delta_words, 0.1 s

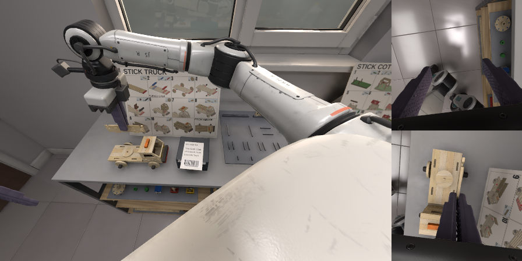R -253 337 316, -13 99 0, 3 0 100, 3. L -404 350 29, 0 100 -1, 3 1 100, 86. Base. Head -33 49. Camera 498, 0 75 66, 100 0 0

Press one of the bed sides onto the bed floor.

R left 19 down 15 near 4 tipleft 1 close 3 L right 0 tipaway 0 B500500500
